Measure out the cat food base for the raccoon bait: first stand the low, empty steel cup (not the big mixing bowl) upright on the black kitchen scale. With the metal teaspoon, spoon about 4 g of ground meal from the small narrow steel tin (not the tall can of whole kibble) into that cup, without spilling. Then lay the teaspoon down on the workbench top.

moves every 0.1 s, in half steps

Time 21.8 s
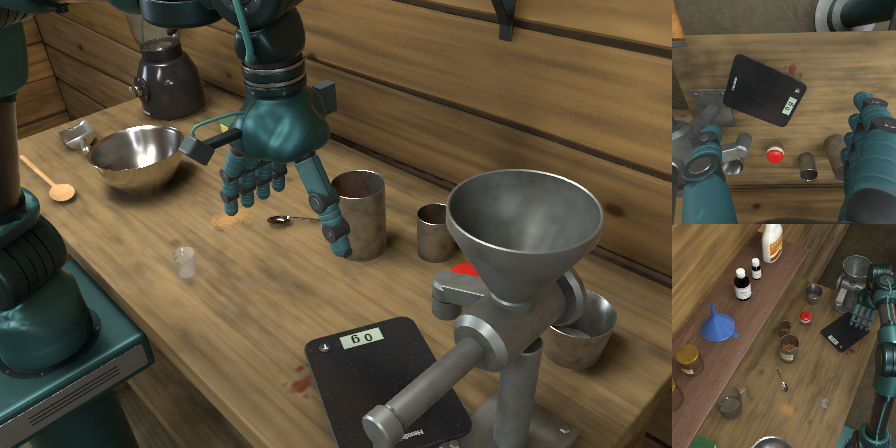C535 R485593387500600500433500574126t500424645i535574647m512574647r488574647l465574647

hold
R508502506
R519506515500502498500
R535512527502504498500
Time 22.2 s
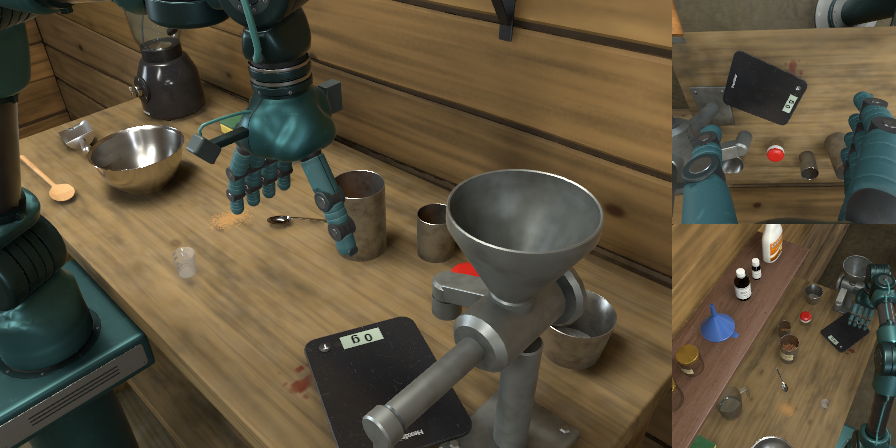C535 R488594389501600500433500574126t500424645i535574647m512574647r488574647l465574647

R548518540502506498500
R560524548504506498500
R570524557504508496500
R576528559504508494500
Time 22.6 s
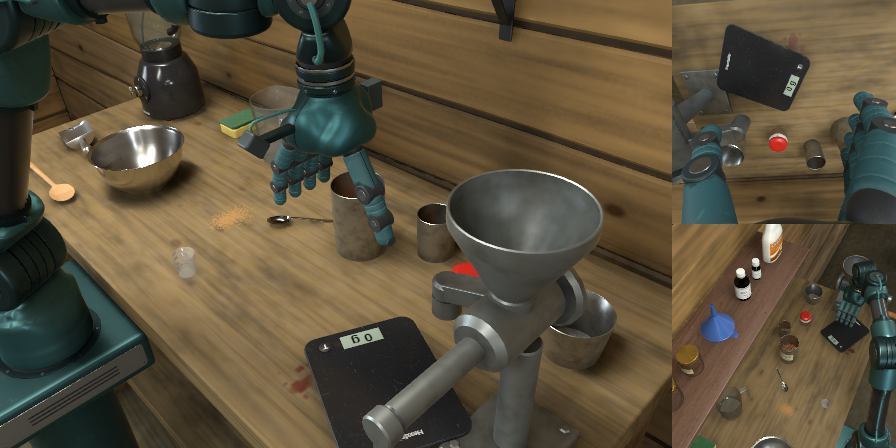C535 R500598398502600502437500578126t500424645i535574647m512574647r488574647l465574647

R576528563504508494500
R578530563504508494500
R578530559504510494500
R580532555504512494500
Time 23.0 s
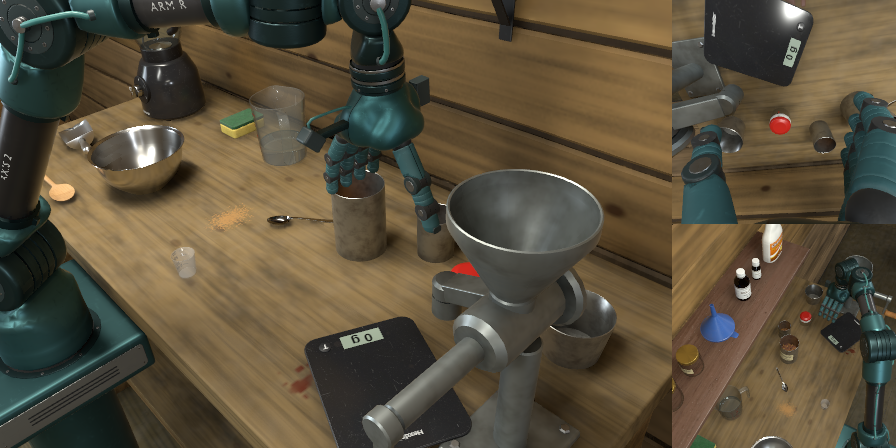C535 R514603410506600504442500581126t500424645i535574647m512574647r488574647l465574647

R580534549504516492500
R583538535506520490500
R583538525506526488500
R586544511506532488500
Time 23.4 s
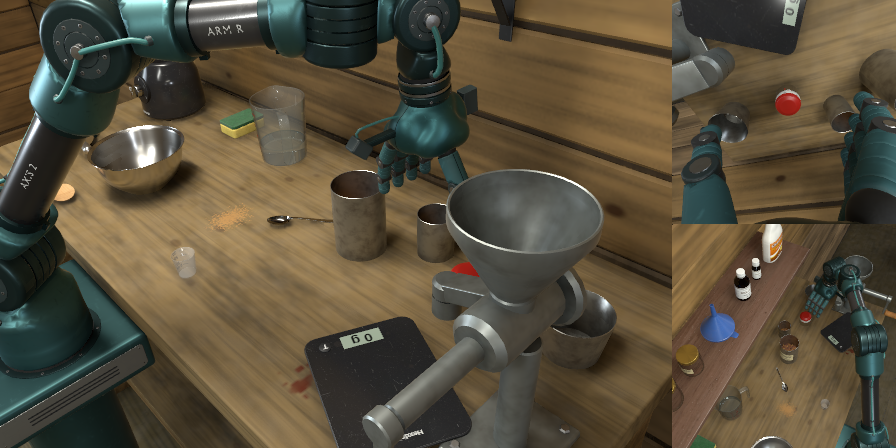C535 R530610417512599506454500589126t500424645i535574647m512574647r488574647l465574647

R588544506507536486500
R590548498505540484500
R588548494505540484500
R587548487503540484500
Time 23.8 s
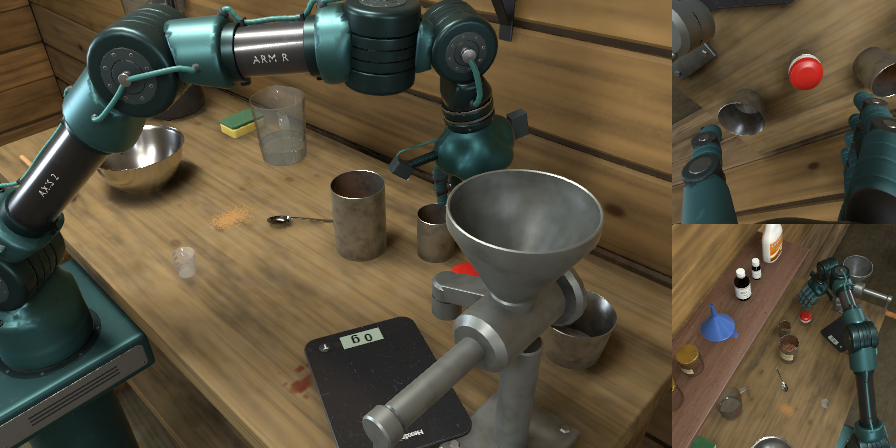C535 R547619417522597505478500598126t500424645i535574647m512574647r488574647l465574647

R583548475503540482500
R581548467501540482500
R576546455499540482500
R572546451499538484500
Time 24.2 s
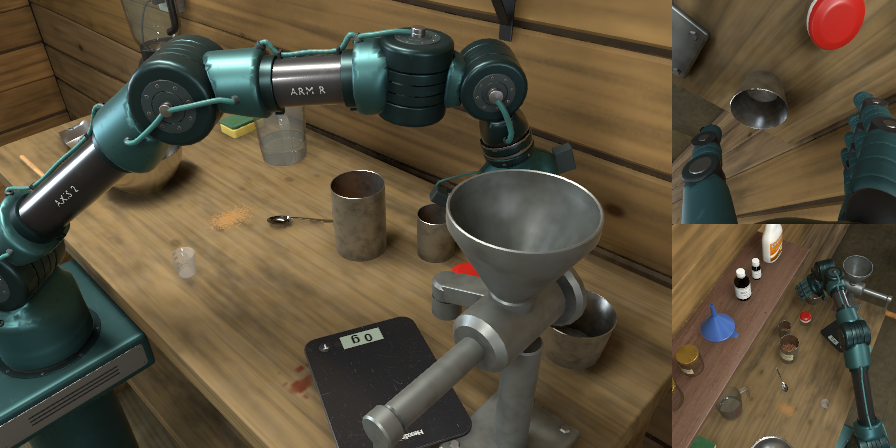C535 R563628410533594499505500600126t500424645i535574647m512574647r488574647l465574647

R564540449497534486500
R554536454496528488500
R539526464496522490500
R525516475498514492500
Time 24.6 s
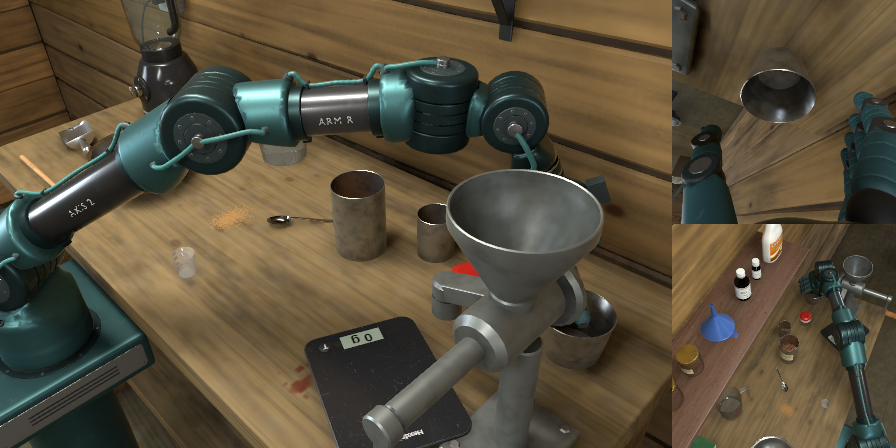C535 R573635402539592491522500597126t500424645i535574647m512574647r488574647l465574647

R511508486
hold
hold
hold
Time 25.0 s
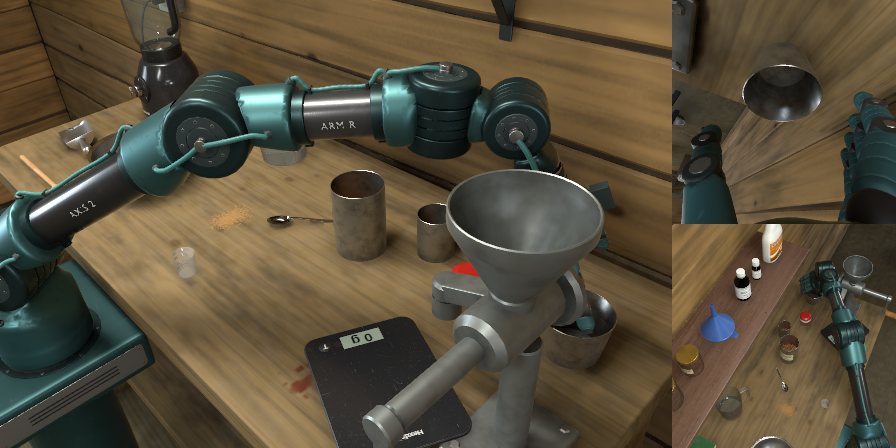C535 R573635401540591491524500597126t500424645i535574647m512574647r488574647l465574647

R502510500
R502522500t500501500i500499500m500499500r500499500l500499500
R504538498
R504546498t500505502i500498501m500498501r500498501l500498501
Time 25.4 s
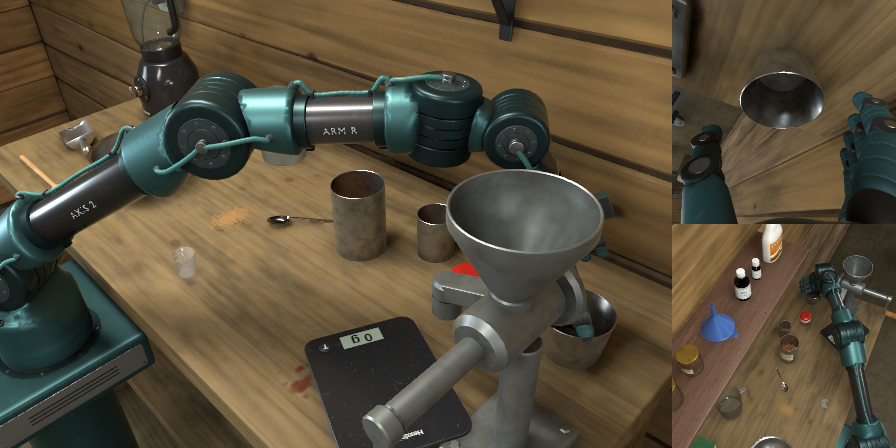C535 R574640401540591491524500597126t500425645i535573647m512573647r488573647l465573647

R504554498t500502500i500498500m500498500r500498500l500498500
R502552500t500504500i500496500m500496500r500496500l500496500
R500550500t500503499
R500544500t500503499i500497499m500497499r500497499l500497499
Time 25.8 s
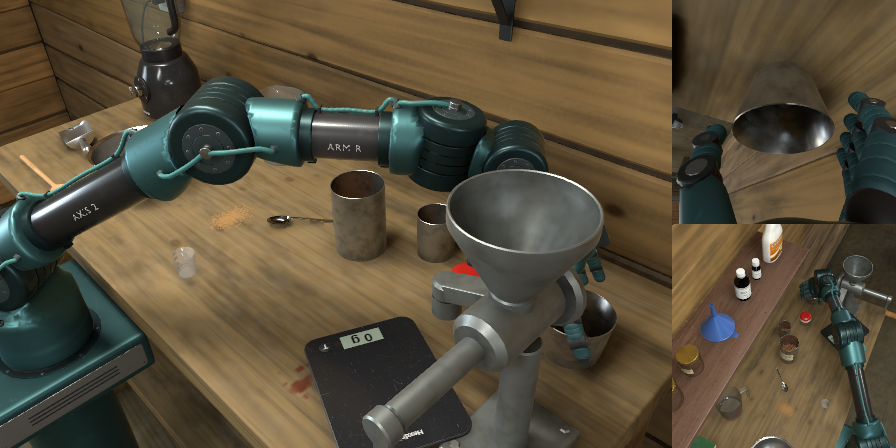C535 R574650401540591491524500597121t500430645i535569647m512569647r488569647l465569647

R500536500t500503499i500496499m500496499r500496499l500496499
R500526500
R500514500t500501500i500499500m500499500r500499500l500499500
Rt500505502i500498501m500498501r500498501l500498501
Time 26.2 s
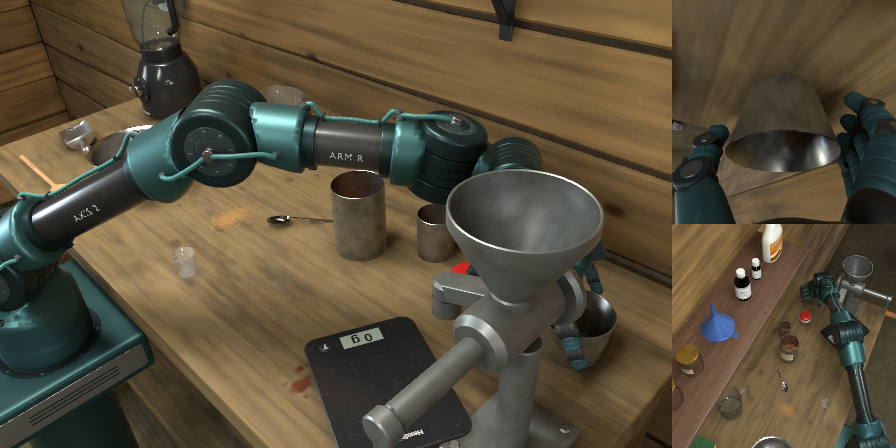C535 R574654401540591491524500597115t500432645i535565646m512565646r488565646l465565646

Rt500501500i500500501m500500501r500500501l500500501
Rt500502500i500498500m500498500r500498500l500498500
Rt500499499i500499500m500499500r500499500l500499500
Rt500502499i500496499m500496499r500496499l500496499
Rt500504500i500496500m500496500r500496500l500496500
Rt500504500i500496500m500496500r500496500l500496500
Rt500504500i500495500m500495500r500495500l500495500
hold
Rt500503500i500495500m500495500r500495500l500495500
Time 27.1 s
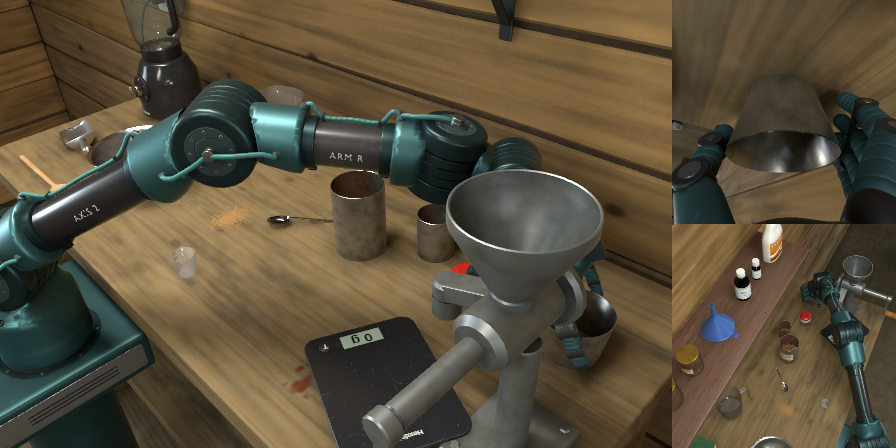C535 R574654401540591491523500597100t500438645i535556647m512556647r488556647l465556647

Rt500503499i500495500m500495500r500495500l500495500
Rt500503499i500495500m500495500r500495500l500495500
Rt500504500i500495500m500495500r500495500l500495500
Rt500504500i500495500m500495500r500495500l500495500
Rt500505500i500495500m500495500r500495500l500495500
Rt500505500i500495500m500495500r500495500l500495500
Rt500500499i500495500m500499500r500499500l500495500
Rt500499500i500495500r500501500l500495500
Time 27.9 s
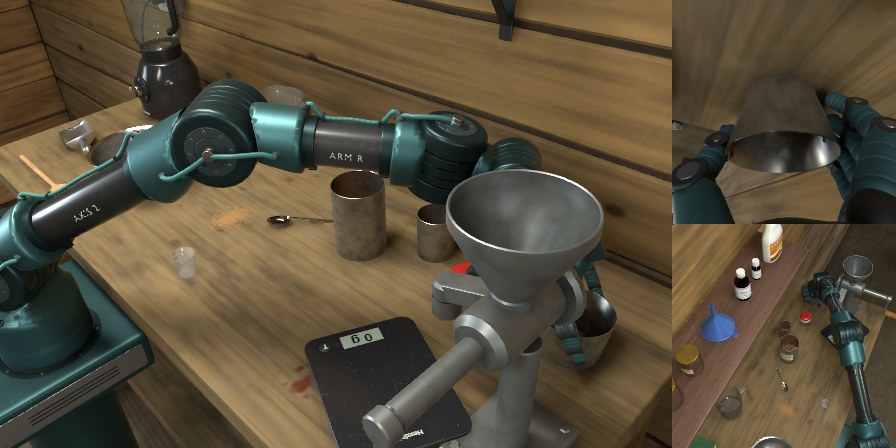C535 R574654401540591491523500597089t500442644i535546647m512550647r488550647l465546647

Ri500495500l500495500
Ri500495500l500495500
Ri500495500l500495500
Ri500495500l500495500
Ri500495500l500495500
Ri500499500l500501500
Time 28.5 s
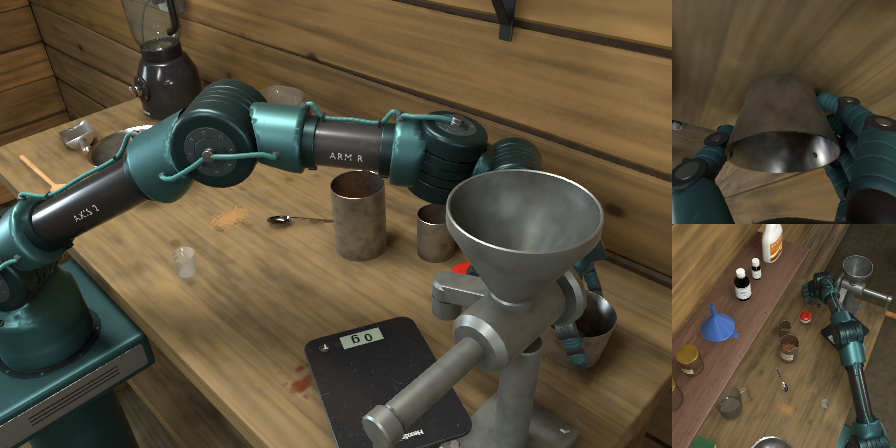C535 R574654401540591491523500597091t500440644i535539647m512550647r488550647l465540647

Rt500511501m500498500r500498500l500499500
Rt500515500i500498499m500497500r500497500l500498499
Rt500517500i500496499m500495500r500495500l500495499
Ri500495499m500494500l500494499
Rl500493500
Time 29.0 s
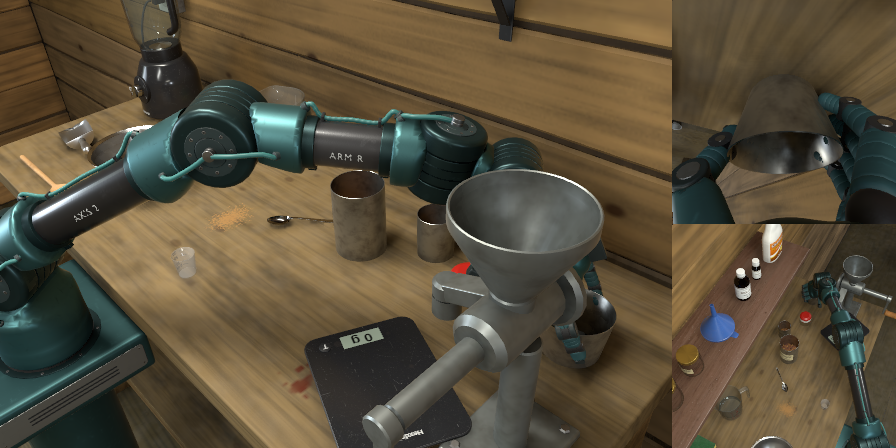C535 R574654401540591491523500597086t500446644i535540646m512550646r488551646l465541646

Rt500511501
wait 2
R500490500
R498478500
R494462504
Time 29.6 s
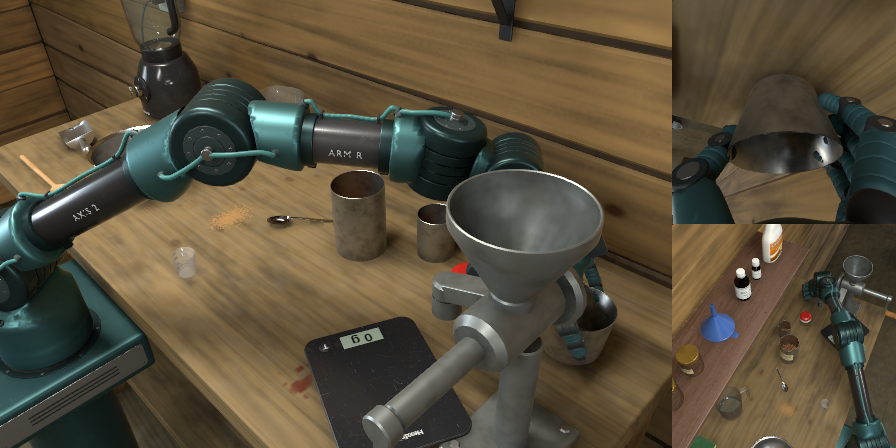C535 R574652401540591491523500597086t500446644i535540646m512550646r488551646l465541647

R488454510
R475448519500498500500
R459448528500496500500
R440448540500496500500
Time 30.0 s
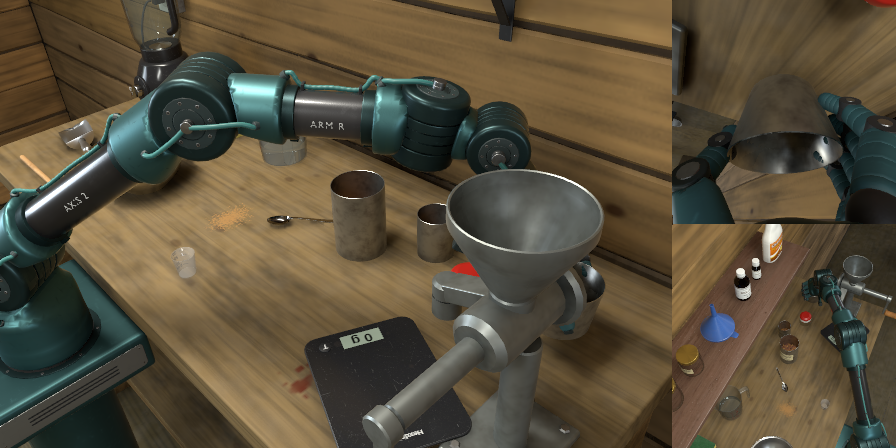C535 R569642405540591491522500598086t500446644i535540646m512550646r488551646l465541647

R428452547500494502500
R416458551500494502500
R408466548500494502500
R400474542500496500500
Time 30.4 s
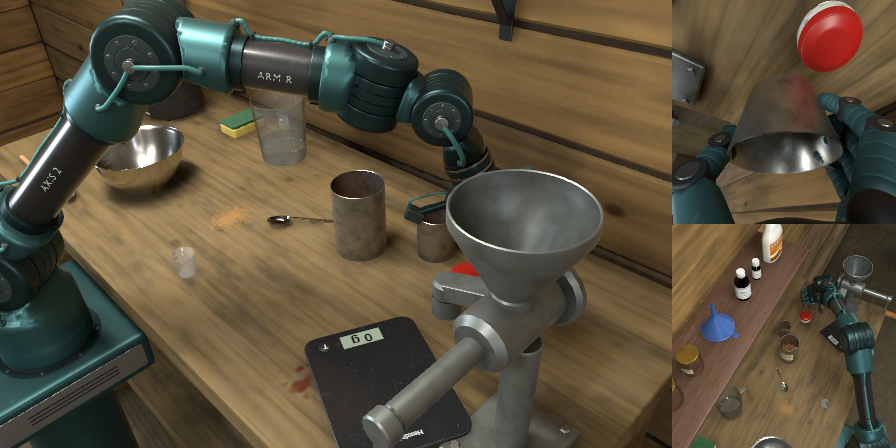C535 R552635414540591492518500598086t500446644i535540646m512550646r488551646l465541647

R399482534500496500500
R395490528
R393494524500496502500
R393496520
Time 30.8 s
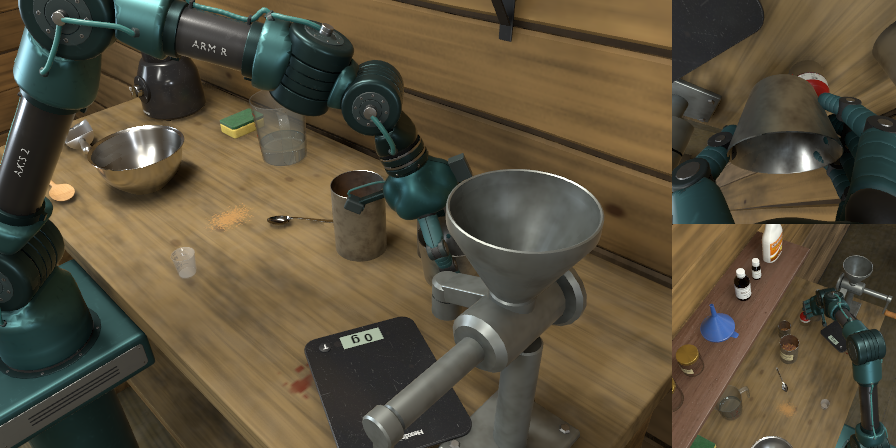C535 R532633419541591493516500599086t500446644i535540646m512550646r488551646l465541647

R395498516
R402500506502498502500
R410504492
R427508465500498502500
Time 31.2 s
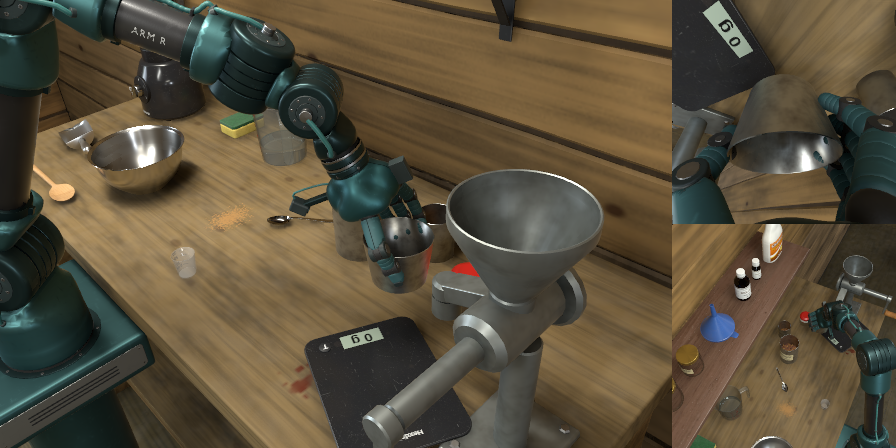C535 R514633420541591494515500599086t500446644i535540646m512550646r488551646l465541647

R440512442
R457516414500498500500
R466518399
R472524393
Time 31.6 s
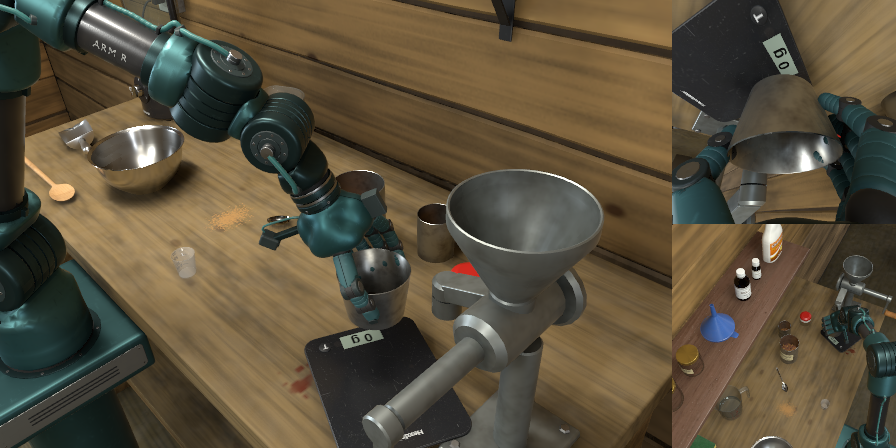C535 R506636403541591494514500599086t500446644i535540646m512550646r488551646l465541647

R476524397500500502500
R480528411
R483530429
R490534454
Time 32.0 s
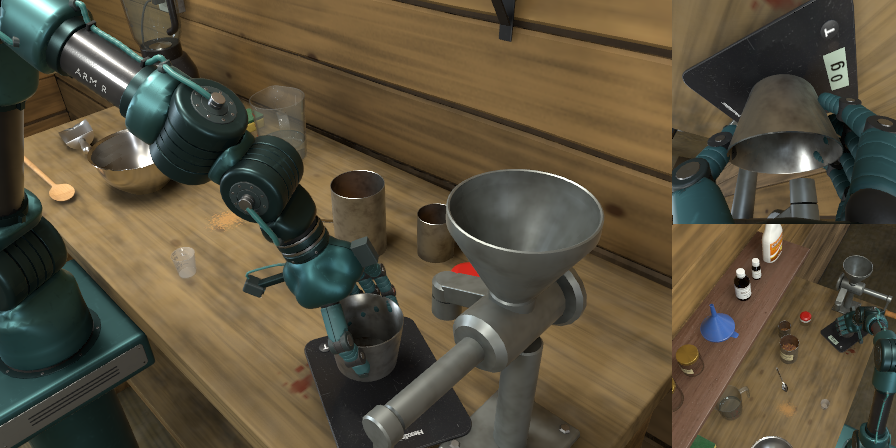C535 R502642387540591495514500599086t500446644i535540646m512550646r488551646l465541647

R493536472
R496530488
R498524496
R500512498
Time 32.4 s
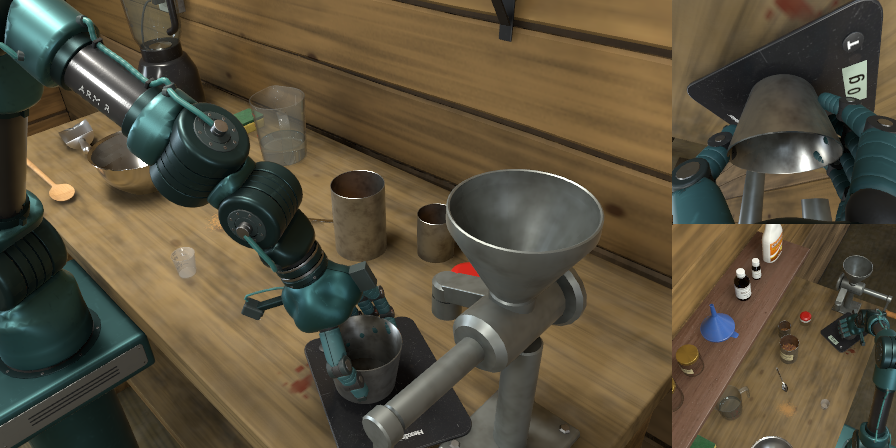C535 R502648385540591494514500599086t500446644i535540646m512550646r488551646l465541647

hold
R500500500
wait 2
R500500500
R500504500
R500508500
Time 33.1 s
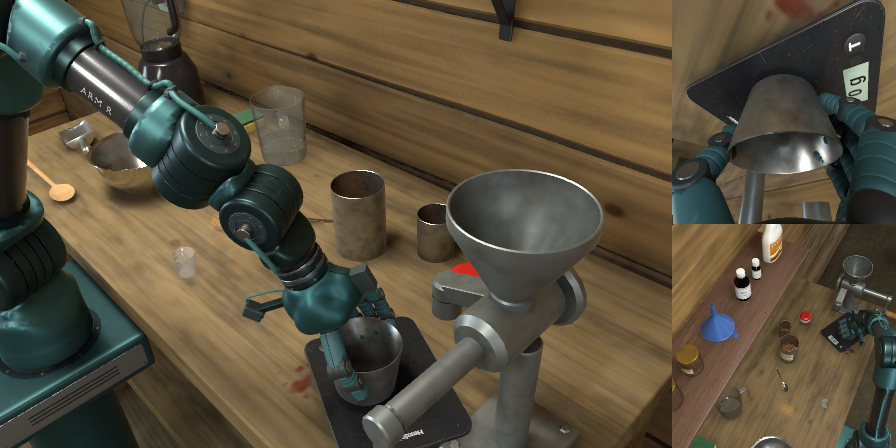C535 R502648385540591494514500599086t500446644i535540646m512550646r488551646l465541647

R500510500
R500510500
R500510500
R500510500
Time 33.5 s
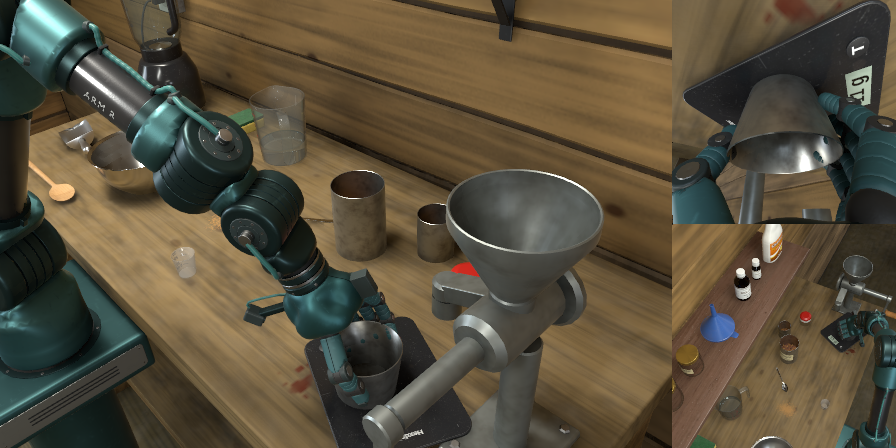C535 R502650385540591494514500599086t500446644i535540646m512550646r488551646l465541647

R500500500
hold
hold
hold
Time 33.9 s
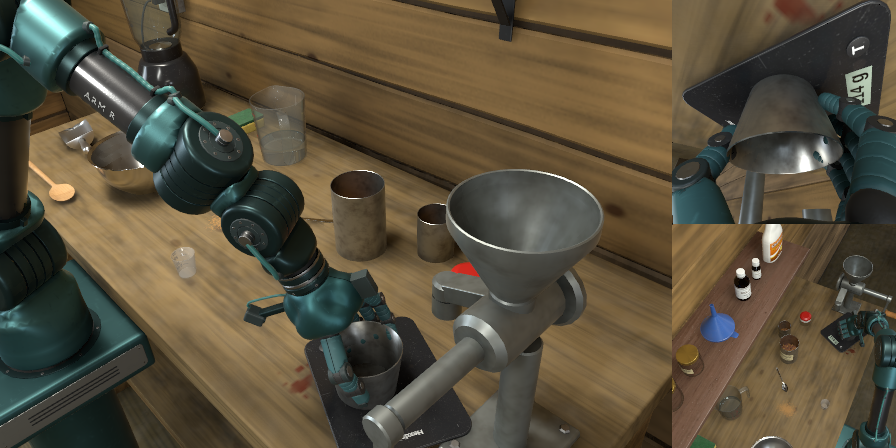C535 R502650385540591494514500599086t500446644i535540646m512550646r488550646l465541647

hold
hold
Rt500511501i500497500l500495500
Rt500507502i500501501m500498501r500499501l500504501
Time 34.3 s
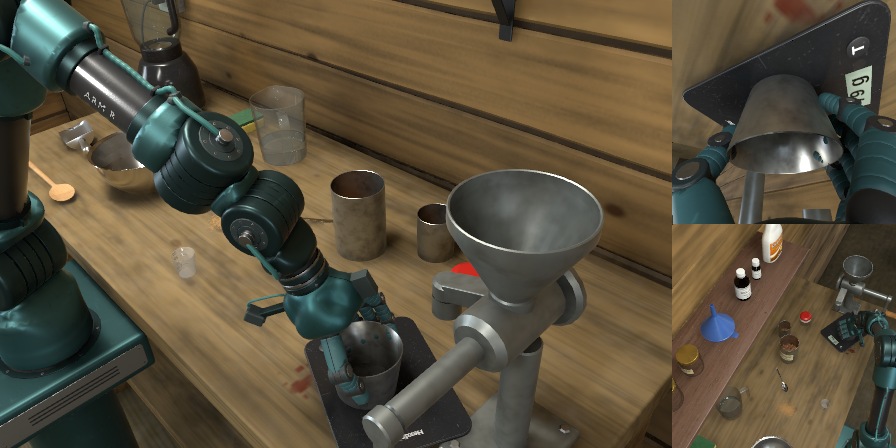C535 R502650385540591494514500599086t500446644i535540646m512550646r488550646l465541647

Rt500499504i500523502m500503502r500504502l500524501
Rt500486503i500543496m500516502r500516502l500545493
Rt500478500i500557482m500518501r500517501l500549486
Rt500480498r500513499l500539482
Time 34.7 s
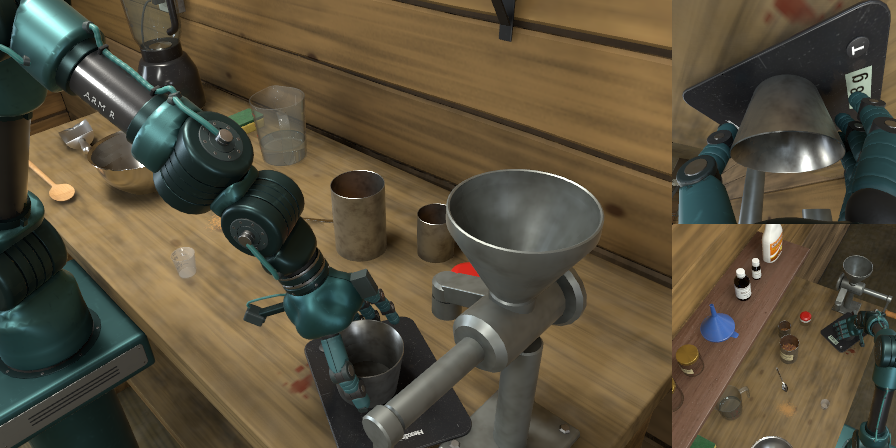C535 R502650385540591494514500599109t500437647i535579644m512564649r488564649l465580643

Rt500488497i500519489m500510498r500510498l500521487
Rt500494498i500508494l500511492
Ri500504497r500504499l500505496
R500498500t500498499m500501500r500500499
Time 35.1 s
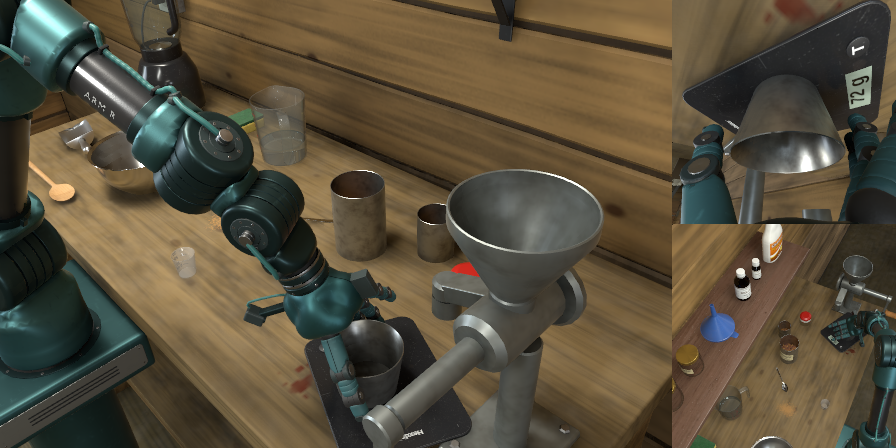C535 R502650385540591494514500599126t500425645i535601631m512573647r488574647l465601630

R500486500r500499500
R500472500t500501500m500498500r500499500
R500454502r500498501
R498442504500502500500t500505502i500497503m500496501r500495502l500497503
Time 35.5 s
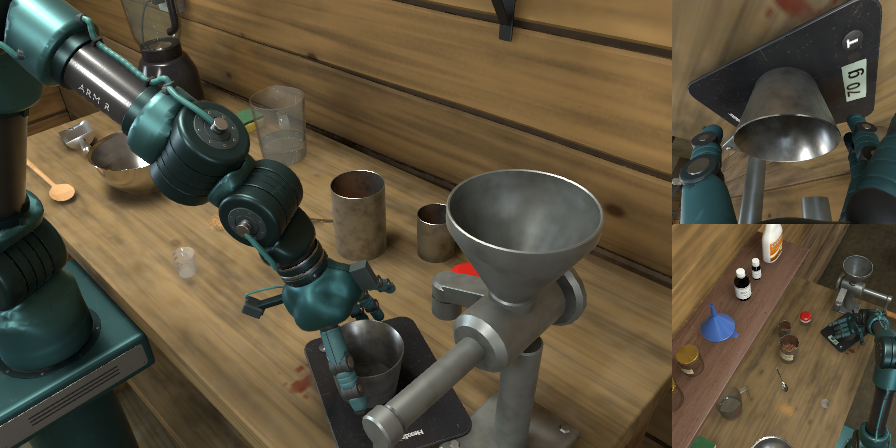C535 R502645385540591494514500599126t500426645i535602629m512572647r488573647l465602629

R494442510500510500500t500502500i500500499m500499500r500497500l500501500
R487448520502518502500t500504499m500496499r500496499
R479466535502532502500i500501499m500497499r500498499
R470484549502546504500t500502499m500497499r500497499
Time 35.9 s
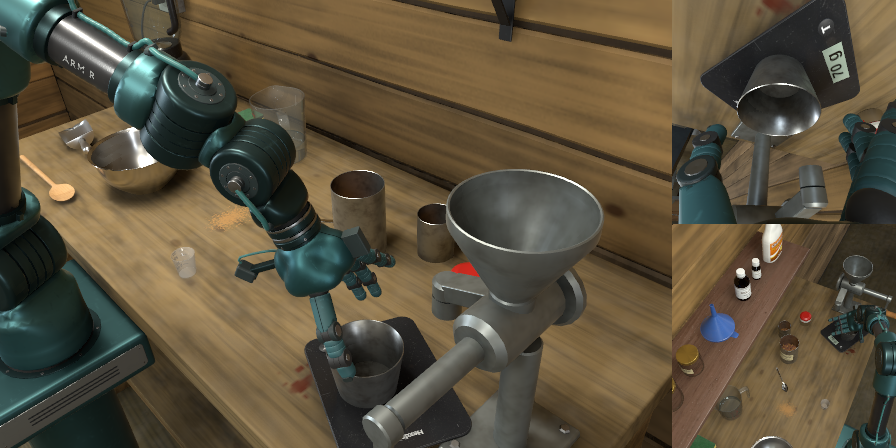C535 R499635388539592491525499597119t500430645i535599632m512567647r488567647l465602630

R462500561502558506500t500503499m500496500r500496500
R459508566502562506500t500505500m500495500r500495500
R457510568504564506500t500504500m500495500r500495500
R457512568504564506500t500504500m500495500r500495500
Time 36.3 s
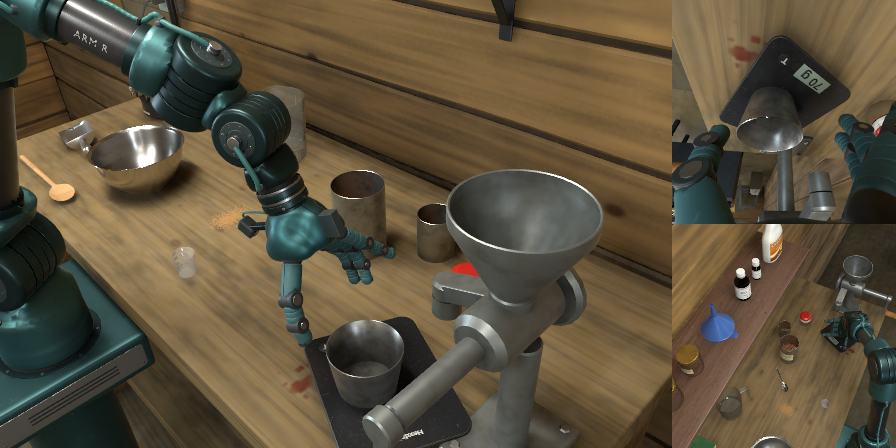C535 R492636400529593479560499580111t500434645i535601631m512563647r488562647l465601630

R457512566504566506500t500506500m500495500r500495500
R459512566504566506500t500509500m500495500r500495500
R459512566506566504500t500509500m500495500r500495500
R459510566506564502500t500509499m500495500r500495500
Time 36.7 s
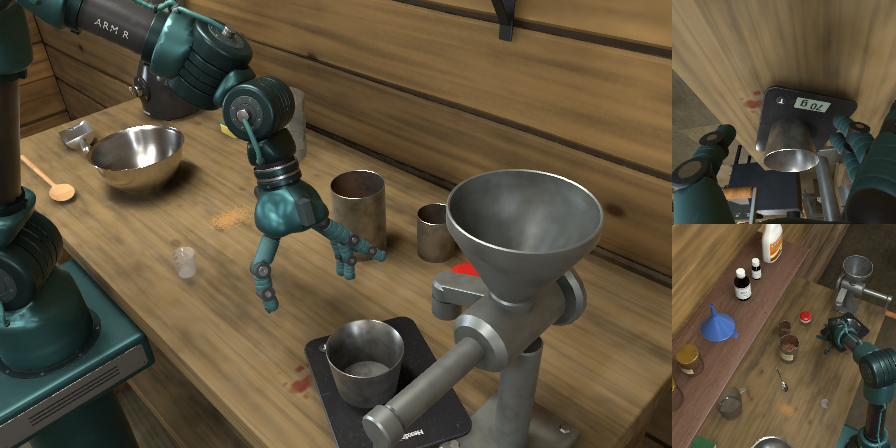C535 R483638412515595472588500547098t500441645i535601631m512557647r488557647l465601630

R457508568506564502500t500507499m500495500r500495500
R455506568506562502500t500507499m500495500r500495500
R455504568506562502500t500506500m500495500r500495500
R455500568506562502500t500507500m500495500r500495500
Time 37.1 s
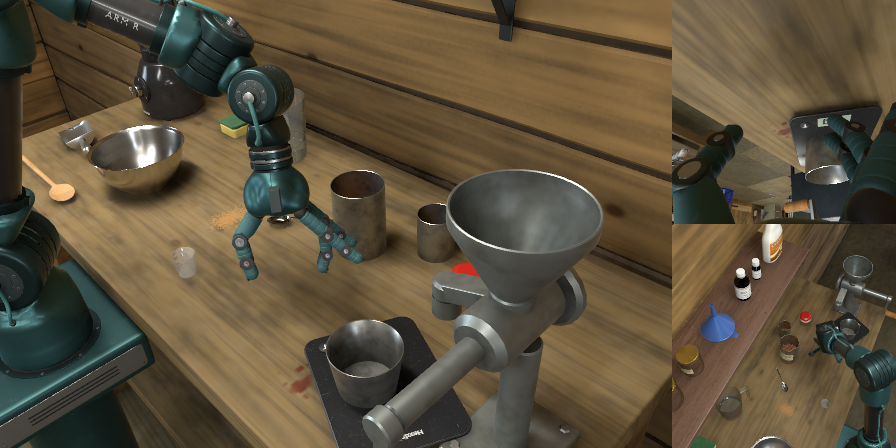C535 R474640426503596471600499507085t500448644i535601631m512551646r488551647l465601630

R455500568506562500500t500507499m500495500r500495500
R453498570506562500500t500507497m500495500r500495500
R455500570506562500500t500507495m500495499r500495499
R459500570506562500500t500506493m500495497r500495497
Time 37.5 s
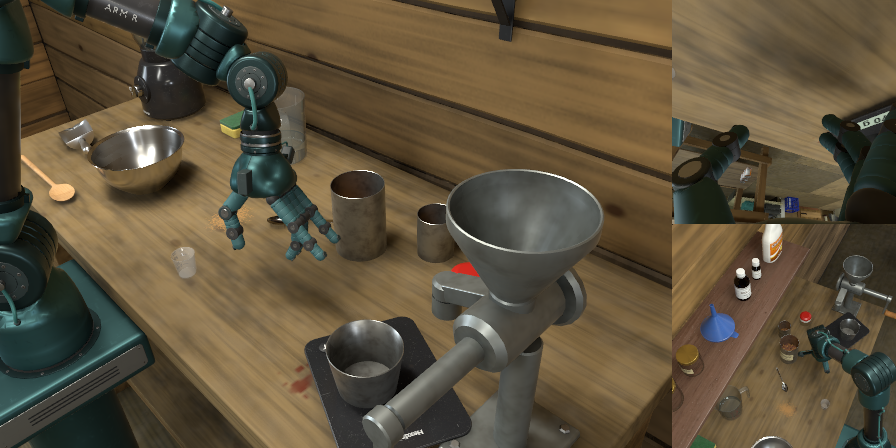C535 R465639439492597476594499466072t500455643i535601631m512546646r488545646l465601630

R467502571506560498500t500506493m500495495r500494495
R479504573506560496500t500505492m500495493r500495493
R499510578508562492500m500495493r500496493
R515514583510562490500m500495493r500496493
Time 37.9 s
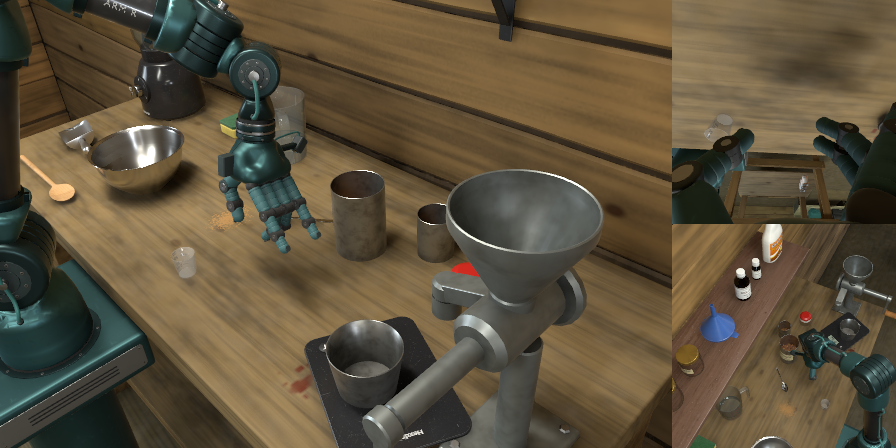C535 R461640453486598484573499432059t500461635i535601631m512538639r488538639l465601630

R529518585510560488500m500495493r500496493
R535518587510560488500t500502496m500495493r500495493
R538520590509560486500t500505496m500496496r500495496
R538520590509560484500t500507497m500496498r500495498
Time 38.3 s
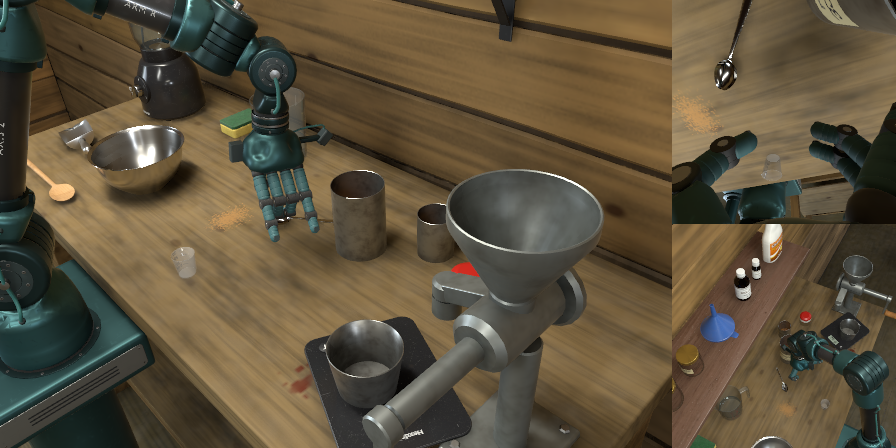C535 R467644470490599494541499409048t500465630i535601631m512532631r488532631l465601630

R539522586507558484500t500508498m500496499r500496499
R535524577505554486500t500507500m500495499r500495499
R528528563502542488500t500506501m500495500r500495500
R520530545502530490500t500505501m500495500r500495500
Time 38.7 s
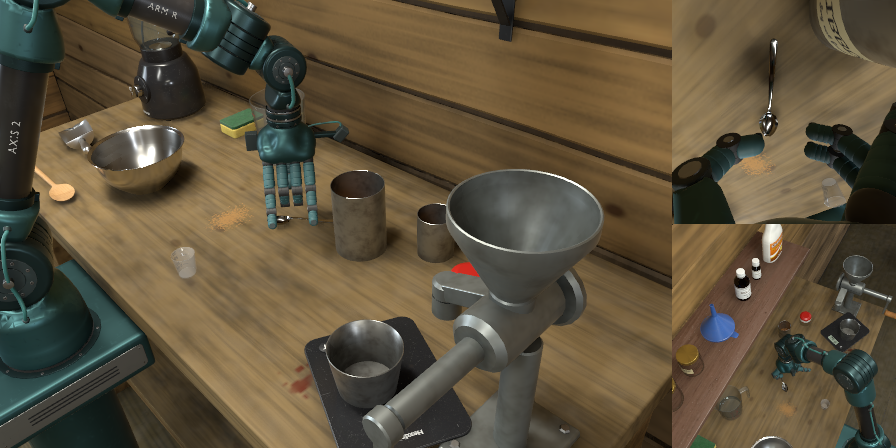C535 R473648485497600499507499400036t500473628i535601631m512527630r488527630l465601630

R511534524502518494500t500503501m500495500r500495500
R506538512m500495500r500495500
R502538504t500502500m500495500r500495500
R500536502t500502500m500495500r500495500
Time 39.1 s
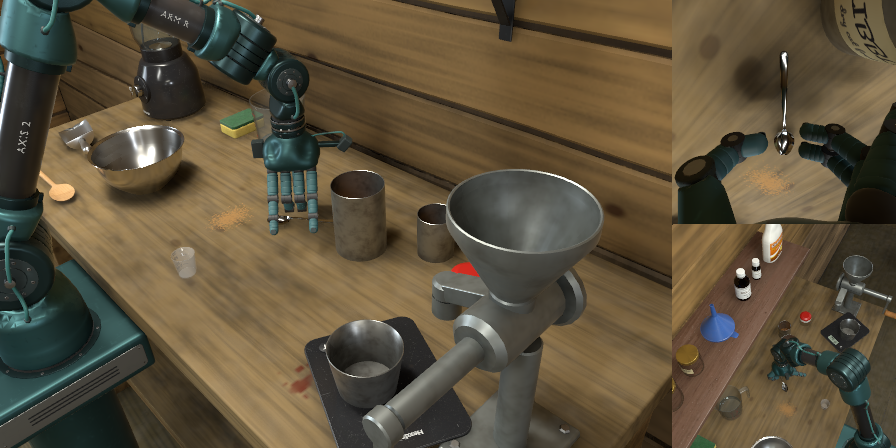C535 R475655489500600500498500400028t500475629i535601631m512521630r488521631l465601630

R500530500t500503500m500495500r500495500
R500522500t500504500
R500512498t500504499r500498500
Rt500505499
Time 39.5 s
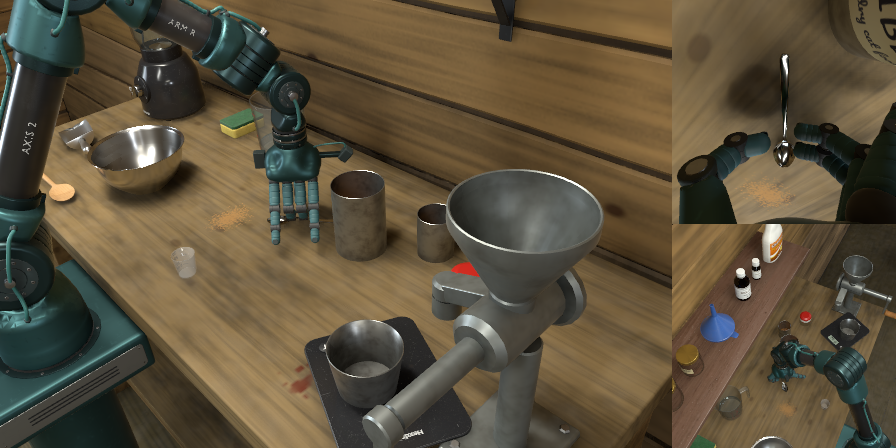C535 R475660489500600500499500400020t500478629i535601631m512517630r488516630l465601630

Rt500501499i500501499m500498500r500498500l500501499
Ri500502498m500499500r500500501
Rt500500499r500499500
R500504502500502500500t500502500i500503497m500501500r500501500l500502498
R500512502
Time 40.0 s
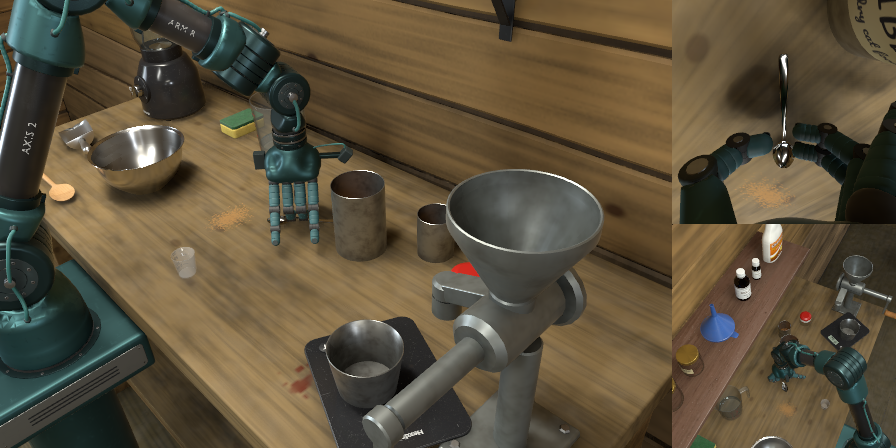C535 R475660489500600500498500400018t500480628i535600631m512516630r488516631l465601631

R498520502500502500500
R498526500500502500500l500503497
R496524504500504500500
R492518506
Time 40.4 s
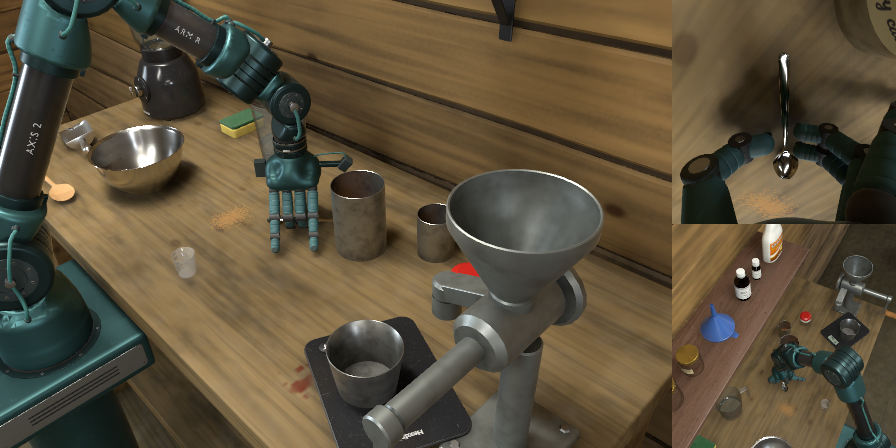C535 R474665489500600500496500400017t500481628i535600631m512516630r488516631l465601631

R484510509
R478504509
R472500509
R470500511
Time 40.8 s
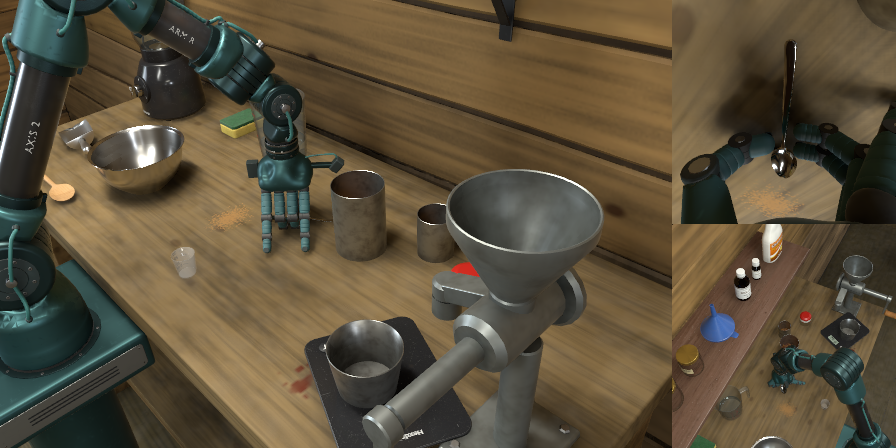C535 R470666491500600500496500400017t500482628i535600631m512516630r488516631l465601631

R468500511
R468500511
R466500509
R466500511
